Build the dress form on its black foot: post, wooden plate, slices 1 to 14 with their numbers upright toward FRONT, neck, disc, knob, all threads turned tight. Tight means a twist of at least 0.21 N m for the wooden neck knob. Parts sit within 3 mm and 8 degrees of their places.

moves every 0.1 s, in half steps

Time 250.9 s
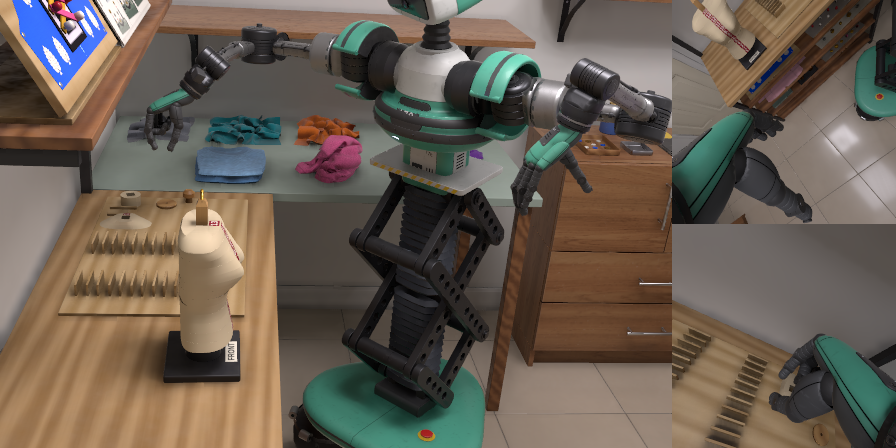C524 R406664713497598479400497503010t515529625i515565625m506544574r490540566l479539560e454623805 L603636598534594499594466497096t515512623i521394624m504394625r487393622l472396602e658614653

R463526541500542502500
R463526539500542502500e496496494
R465530538500542502500e494498486
R464530534500542504500
R468536534500542502500
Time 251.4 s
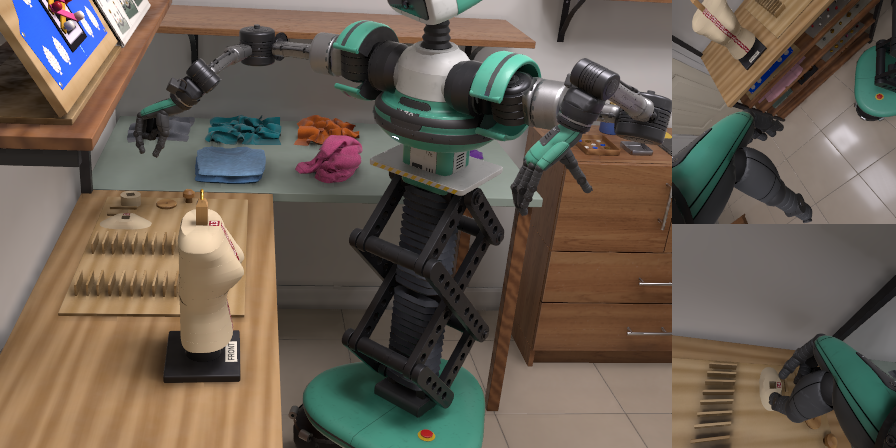C524 R396671723487597482408495538010t515529625i515565625m506544574r490540566l479539560e453623803 L603636598534594499594466497096t515512623i521394624m504394625r487393622l472396602e658614653

R468538532500542502500
R470540528500542502500
R472542526500542504500
R476544524500542504500
R478548524502542502500
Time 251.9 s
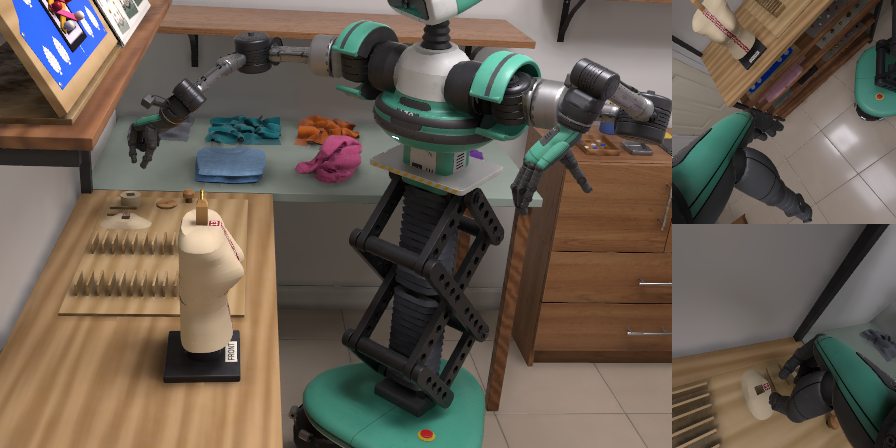C524 R389682730479597488428493569010t515529625i515565625m506544574r490540566l479539560e451627797 L603636598534594499594466497096t515512623i521394624m504394625r487393622l472396602e658614653

R478550520502542502500
R480554518502542502500
R482556518502542502500
R482556518502542502500
R482556516502542502500
